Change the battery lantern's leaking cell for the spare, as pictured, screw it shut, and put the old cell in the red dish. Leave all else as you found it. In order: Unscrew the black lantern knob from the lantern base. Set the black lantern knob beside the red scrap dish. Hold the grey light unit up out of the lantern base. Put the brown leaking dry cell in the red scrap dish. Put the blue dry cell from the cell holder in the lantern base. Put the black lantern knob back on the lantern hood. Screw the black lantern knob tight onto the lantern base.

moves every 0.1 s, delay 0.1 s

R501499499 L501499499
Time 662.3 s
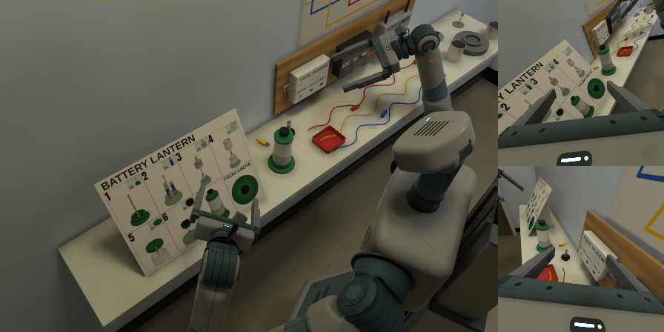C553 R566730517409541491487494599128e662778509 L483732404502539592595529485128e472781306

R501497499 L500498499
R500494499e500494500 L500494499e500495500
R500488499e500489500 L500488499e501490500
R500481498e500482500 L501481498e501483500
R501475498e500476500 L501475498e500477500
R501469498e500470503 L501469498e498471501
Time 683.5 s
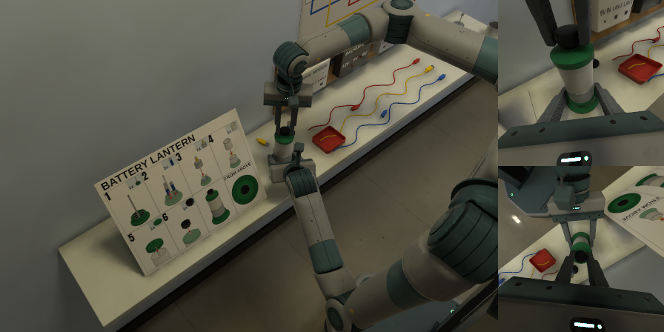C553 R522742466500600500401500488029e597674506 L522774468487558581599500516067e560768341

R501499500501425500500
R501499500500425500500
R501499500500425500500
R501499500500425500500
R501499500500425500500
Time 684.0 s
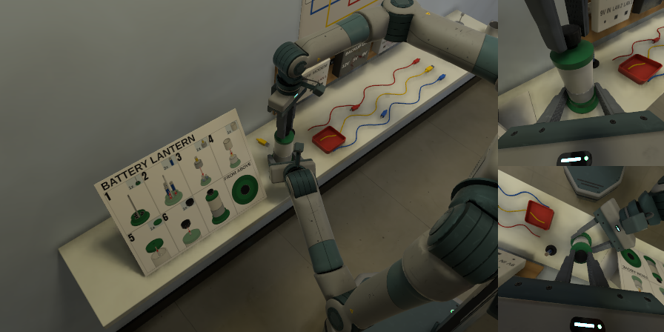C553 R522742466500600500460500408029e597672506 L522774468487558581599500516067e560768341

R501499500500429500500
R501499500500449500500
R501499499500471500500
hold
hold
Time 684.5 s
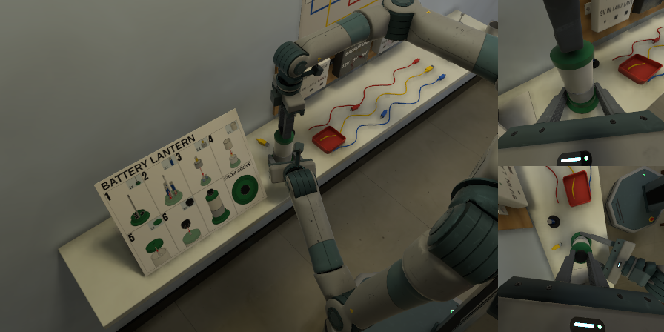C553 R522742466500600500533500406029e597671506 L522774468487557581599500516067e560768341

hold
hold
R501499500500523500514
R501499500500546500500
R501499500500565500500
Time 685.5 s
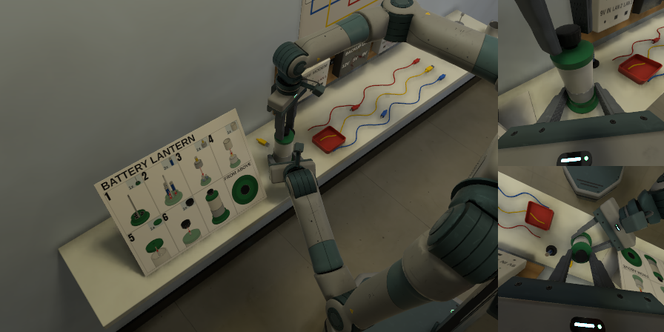C553 R522742466501600500426501433043e597673505 L522774468487557581599500516067e560768341

R501499499500575500500
R501499500500575501500
R501499500500575501500
R501499500500575501500
R501499499500574500500
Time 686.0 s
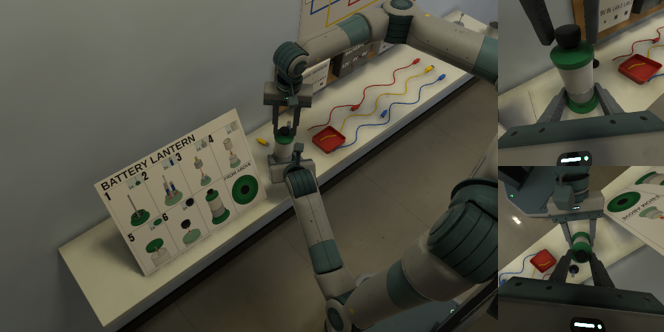C553 R522742466500600500405500530043e598674506 L522774468487557581599500516067e560768341

R501499499500574500500
R501499499500574500500
R501499499500575500500
R501500499500575500500
R501499500500575500500
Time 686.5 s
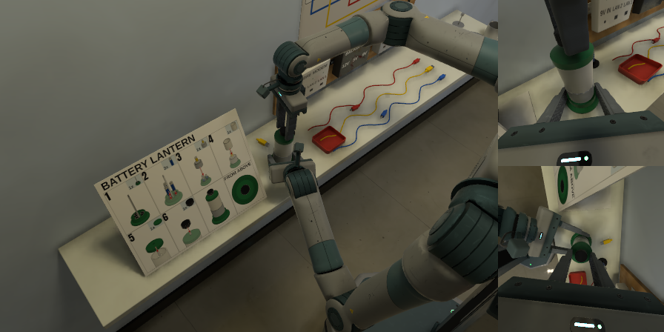C553 R522742466500600499477501597043e598676505 L522774468487557581599500516067e560768341

R501499500500574500500
R501499500500574500500
R501499499500574500500
R501499499501575500500e500503499
R501499499501575500500
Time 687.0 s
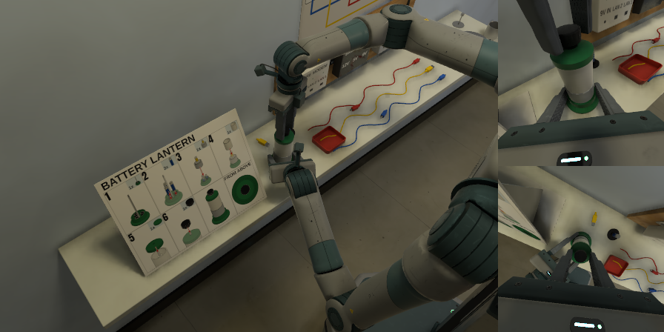C553 R522742466500600499579500562043e598679505 L522774468487557581599500516067e560768341

R501499499501575500500
R501499500500575500500
R501499500500574500500
R501499500500574500500
R501499499500571500500
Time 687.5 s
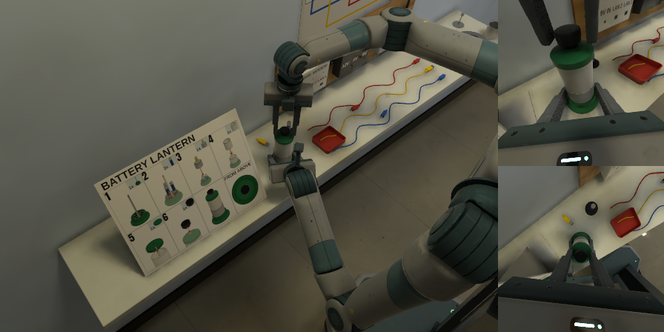C553 R522742466500600500597500474043e598681505 L522774468487557581599500516067e560768341

R501499499500552500500
R501499499500526500475
R501499500500488500500
R501499500500458500500
R501499500500437500500 L501499500
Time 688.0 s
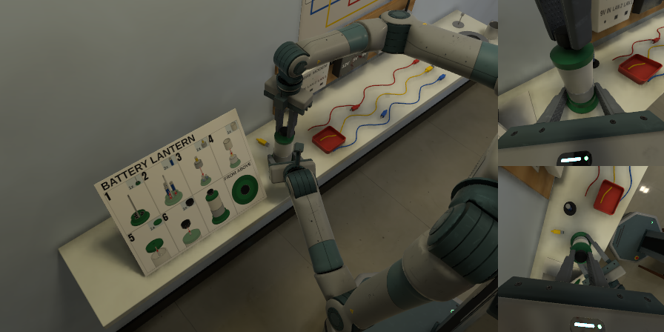C553 R522742466500600500586500449029e598682505 L522774468487557581599500516067e560768341

R501499499500429500500
R501499499500426500500
R501499499500425500500
R501499499500425500500
R502499499500425500500
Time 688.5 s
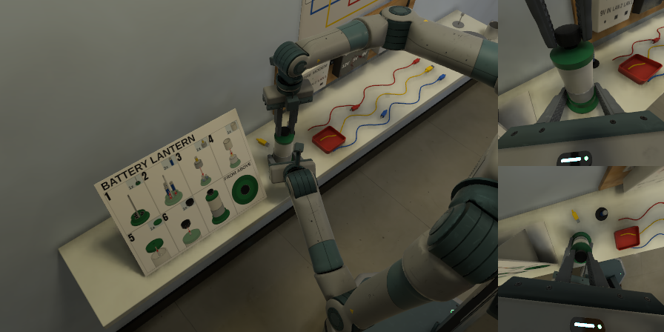C553 R522742466500600500589500546029e598679505 L522774468487557581599500516067e560768341

R502499499500425500500
R502499499500425500500
R502499500500425500500
R502499500500426500500
R501499500500426500500
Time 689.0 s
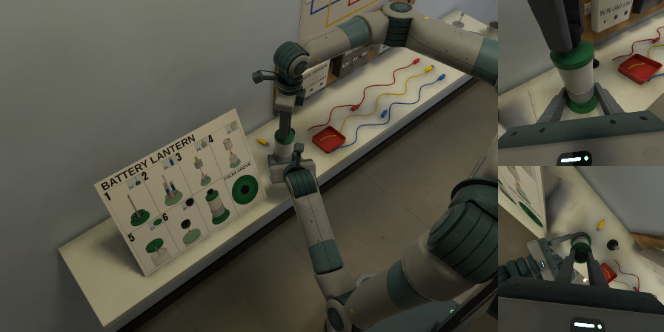C553 R522742466500600500506500600029e598676506 L522773468487557581599501516067e560768341

R501499500500426499500
R501499500500425499500
R502499500500425500500
R502499500500425500500
R502499500500425500500
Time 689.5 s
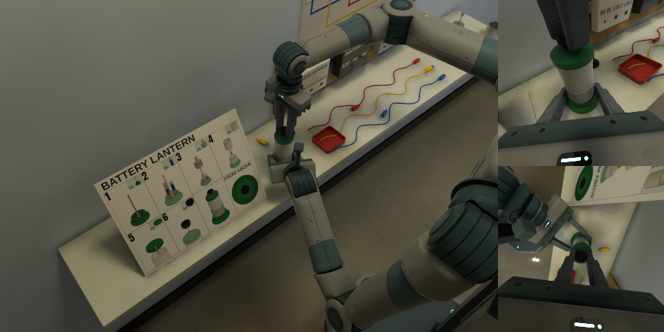C553 R522742466500600500417500556029e598674506 L522774468487558581599500516067e560768341

R501499500500426499500
R501499500500426499500
R501499500500426499500
R502499500500425500500
R502499500500425500500
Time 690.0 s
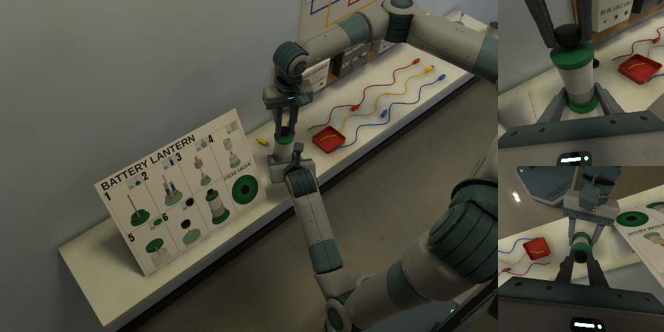C553 R522742466500600500409500458029e597673506 L522774468487558581599500516067e560768341

R501499500500425500500
R501499500501425500500
R501499500501425500500
R501499500501425500500
R501499500500429500500
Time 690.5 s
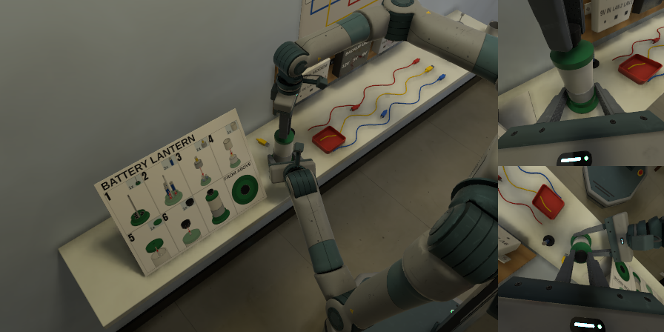C553 R522742466500600500501500400029e597671506 L522774468487557581599500516067e560768341

R501499500500449500500
R501499500500471500500
hold
hold
hold
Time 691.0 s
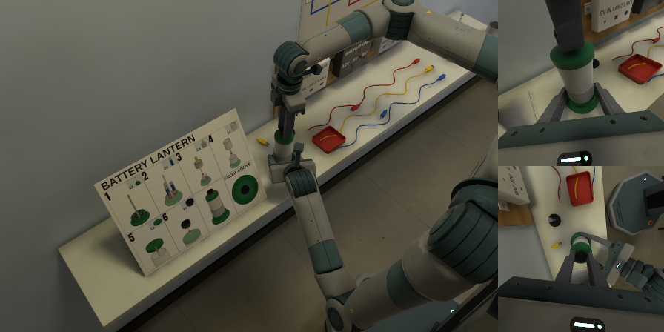C553 R522742466500600500535500406029e597671506 L522774468487557581599500516067e560768341

hold
R501499500501523500514
R501499500501546500500
R501499499500565500500
R501499499500572500500
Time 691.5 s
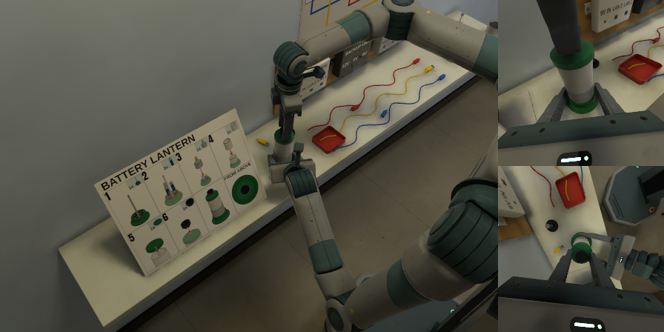C553 R522742466500600501498501400043e597671506 L522774468487557581599500516067e560768341

R501499499500574500500
R501499499500575500500
R501499499500575500500
R502499499500574500500
R502499500500574500500
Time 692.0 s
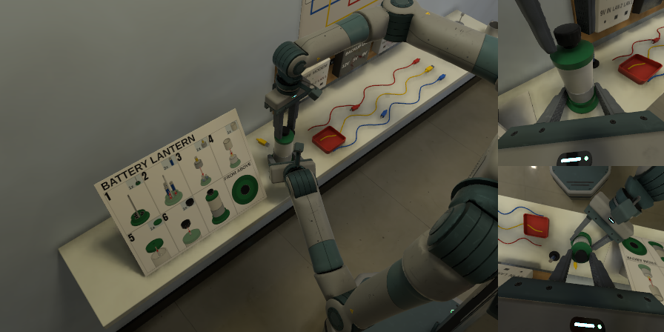C553 R522742466501600500413501450043e597673505 L522774468487557581599500516067e560768341

R501499500500574501500
R501499500500575501500
R501499499500575501500
R501499499500575500500
R501499499500575500500
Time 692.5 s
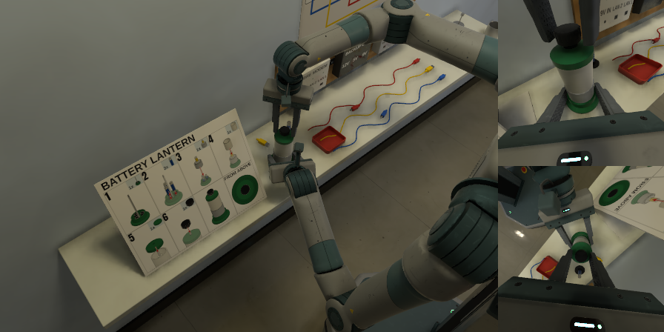C553 R522742466500600500413500549043e598674506 L522774468487557581599500516067e560768341

R501499499500575500500
R501499499500574500500
R501499500500574500500
R501499500500574500500
R501499500500575500500
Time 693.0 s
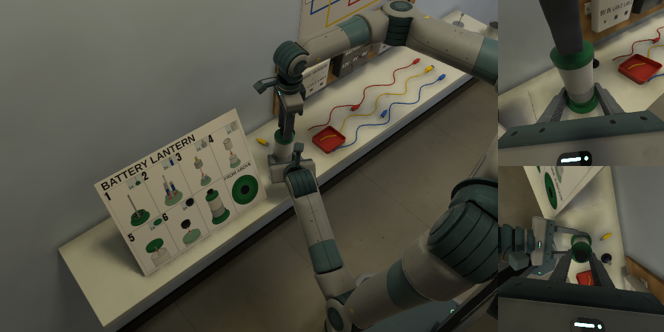C553 R522742466500600499497501600043e598676505 L522774468487557581599500516067e560768341

R501499499500575500500
R501499499500575500500
R501499499501575500500
R501499500501575500500
R501499500500574500500
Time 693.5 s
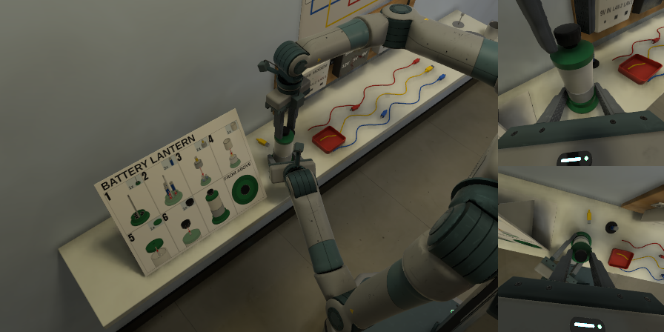C553 R522742466500600500590500544043e598679505 L522774468487557581599500516067e560768341

R501499500500574500500
R501499500500574500500e500505499
R501499500500575500500
R501499499500571500500
R501499499500552500500
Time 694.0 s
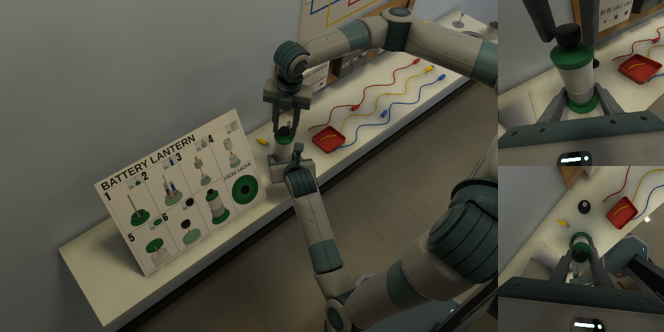C553 R522742466500600500589500455043e598681505 L522774468487557581599500516067e560768341

R501500499500526500475
R501500500500489500500
R501499500500458500500
R501499500500437500500
R501499500500428500500
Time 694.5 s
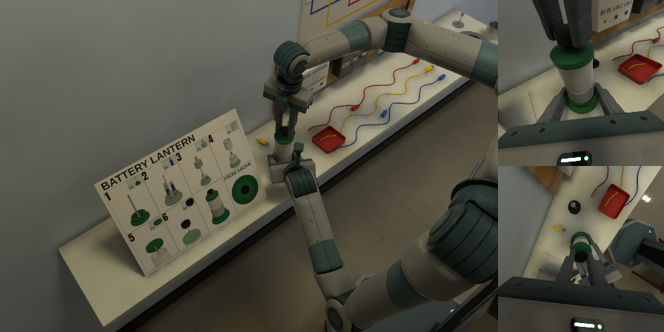C553 R522742466500600500594500465029e598681505 L522774468487557581599500516067e560768341

R501499500500426500500
R501499500500426500500
R501499500500425500500
R501499499500425500500
R501499499500425500500
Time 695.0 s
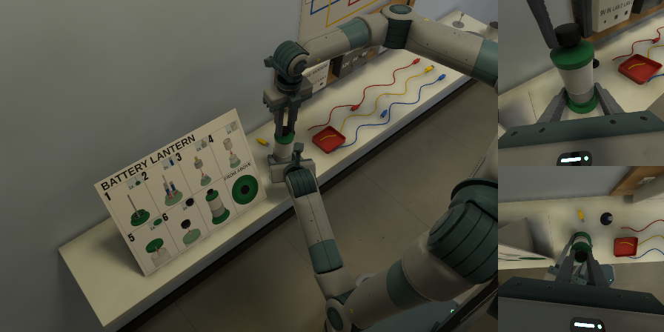C553 R522742466500600499571500570029e598678505 L522774468487558581599500516067e560768341

R502499499500425500500
R501499499500425500500
R501499500500425500500
R501499500500426500500
R501499500500426500500
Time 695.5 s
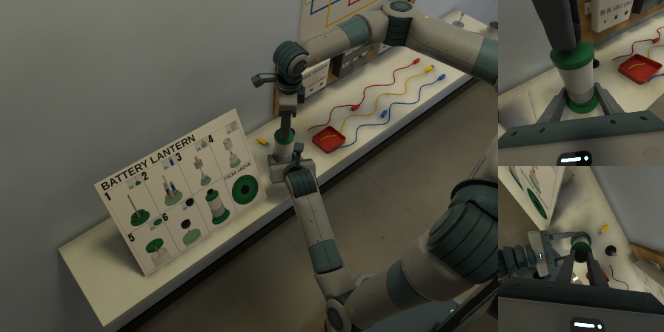C553 R522741466500600500486500599029e597675505 L522774468487557581599500516067e560768341

R502499499500426500500
R501499499500425500500
R501499499500425500500
R501499500500425500500
R501499500500425500500
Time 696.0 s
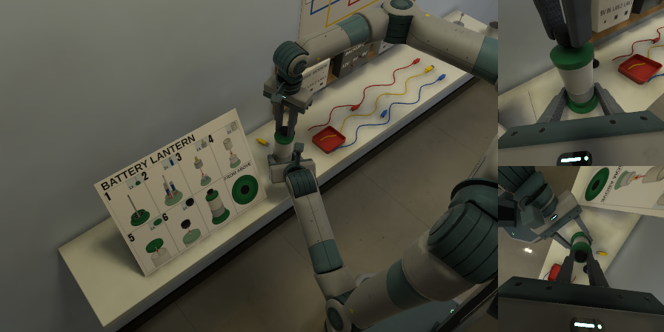C553 R522741466500600500408500538029e597674505 L522774468487557581599500516067e560768341

R501499500500425500500
R501499500500425500500
R501499500500426500500
R501499500500426500500
R501499500500426500500
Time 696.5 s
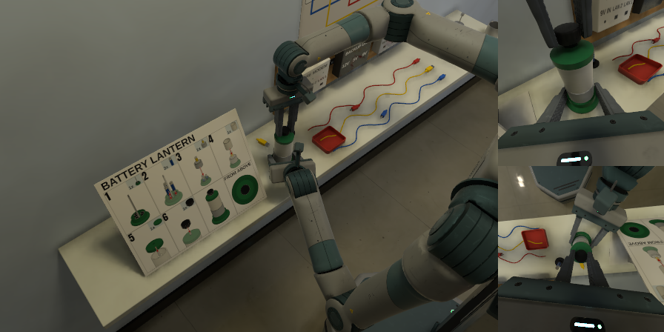C553 R522741466500600500420500440029e597672506 L522774468487558581599500516067e560768341

R501499499500425500500
R501499499500425500500
R501499499500425500500
R501499500500429500500
R501499500500448500500
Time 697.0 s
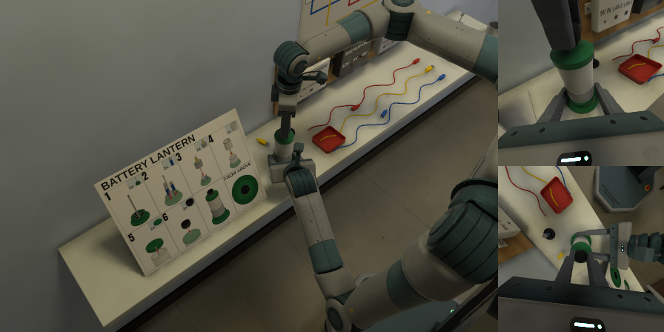C553 R522741466500600500519500402029e597671506 L522774468487557581599500516067e560768341

hold
hold
hold
hold
hold
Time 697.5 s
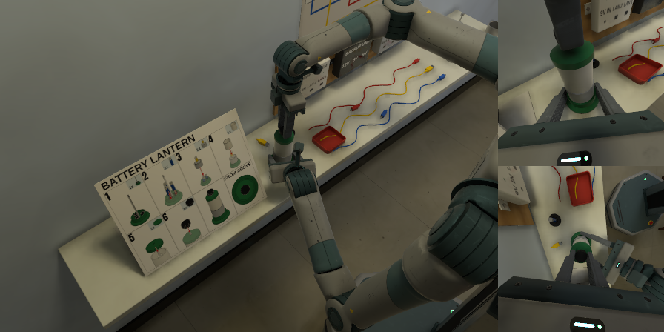C553 R522741466500600500534500406029e597671506 L522774468487558581599500516067e560768341

R501499500501523500514
R501499499501546500500
R501499499500565500500
R502499499500572500500
R502499499500574500500
R502499500500574500500
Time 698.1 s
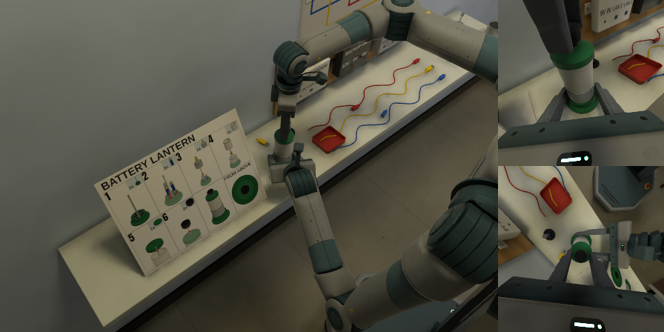C553 R522741466500600500468500405043e597672506 L522774468487557581599500516067e560768341

R501499499500574500500
R501499499500574500500
R501499499500575500500
R501499499500575501500
R501499500500575501500
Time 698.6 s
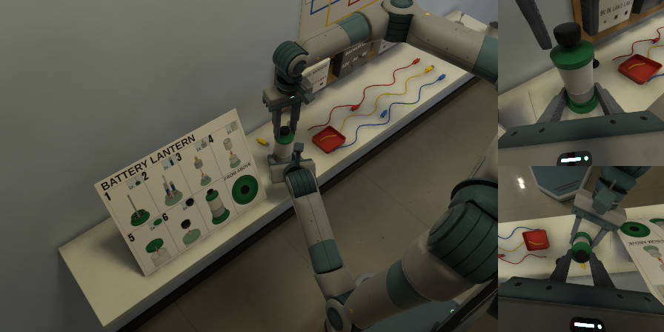C553 R522741466501600500402501479043e597673505 L522774468487557581599500516067e560768341

R501499500500574501500
R501499500500574500500
R501499499500574500500
R501499499500575500500
R501499499500575500500
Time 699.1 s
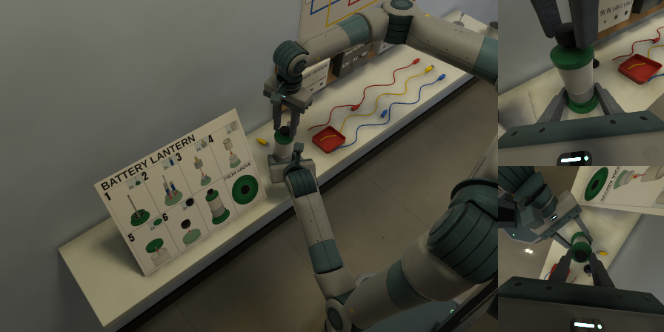C553 R522741466500600500432501573043e597675505 L522774468487557581599500516067e560768341

R501499500500575500500
R501499500500574500500
R501499500500574500500
R501499499501574500500
R501499499501575500500
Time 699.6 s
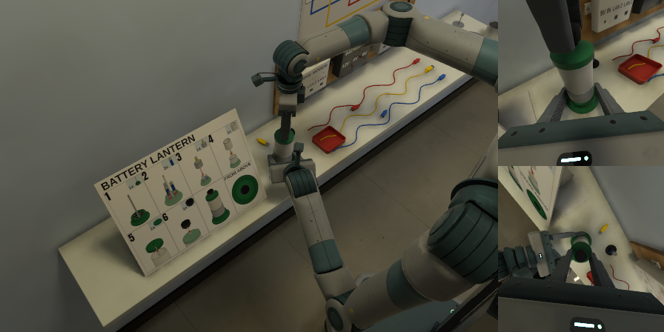C553 R522741466500600499528501596043e598677505 L522774468487557581599500516067e560768341

R501499499501575500500
R501499500500575500500e501503500
R501499500500574501500
R501499500500574501500
R501500499500574500500
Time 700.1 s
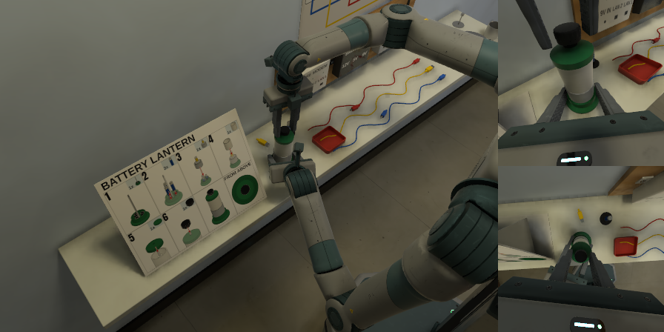C553 R522741466500600500597500525043e598678505 L522774468487557581599500516067e560768341

R501499499500575500500
R501499499500571500500
R501499500500552500500
R501499500500526500475
R501499500500490500500
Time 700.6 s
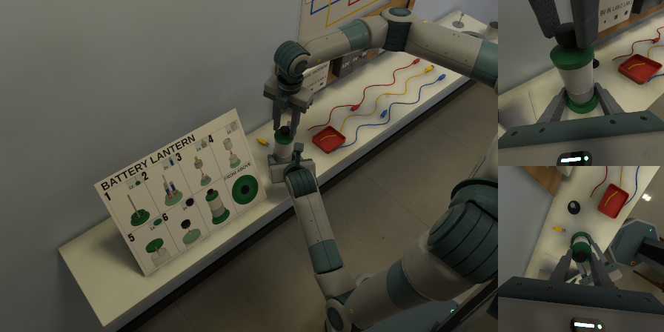C553 R522741466499600500577500436038e598681505 L522774468487557581599500516067e560768341

R501499499500461500500
R501499499500441500500
R501499499500433500500
R501499499500430500500
R501499499500430500500
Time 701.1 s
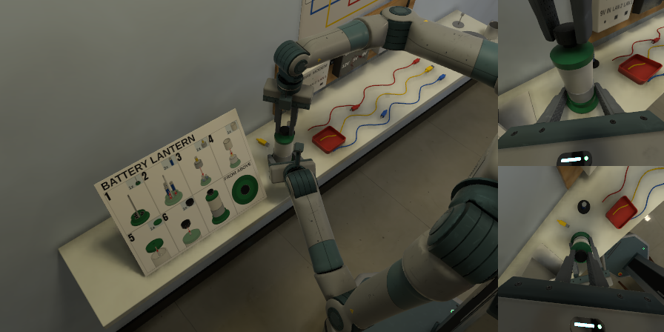C553 R522741466500600500600500491029e598679505 L522774468487557581599500516067e560768341

R501499499500430500500
R501499499500430500500
R502499499500430500500
R502499499500430500500
R502498499500430500500
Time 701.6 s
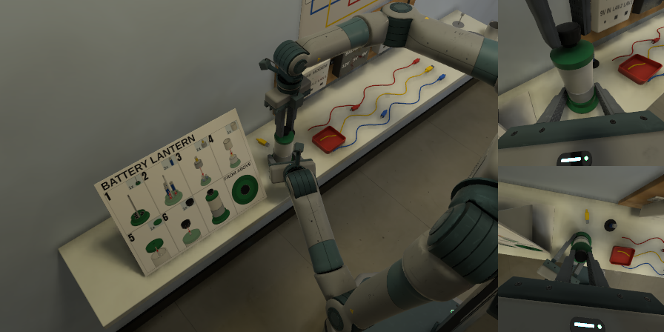C553 R522741466500600499556501583029e598676506 L522774468487557581599500516067e560768341

R501498499500430500500
R501498500500430500500
R501498500500430500500
R501498500500430500500
R502499499500430500500
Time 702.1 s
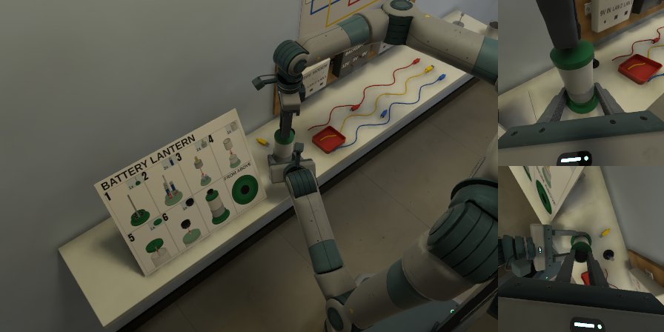C553 R522741466500600499472501596029e597674506 L522774468487557581599500516067e560768341

R501499499500430500500
R501499500500434500500
R501497500500452500500
R501495500500473500500
hold
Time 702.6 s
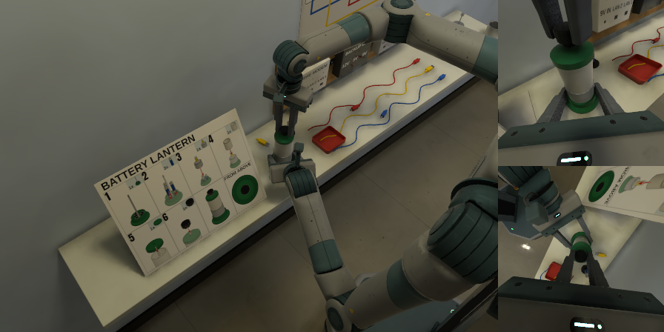C553 R522741466500600500409501541029e597673506 L522774468487557581599500516067e560768341

hold
hold
hold
R501491499
R501485499
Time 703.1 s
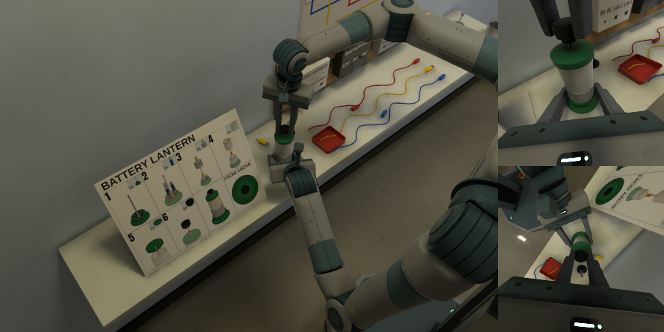C553 R522739466500600500407501537029e597672506 L522774468487557581599500516067e560768341

R501482499
R502484499500503500500
R501490500500517500500
R501494500500534500500
R501498500500548500500
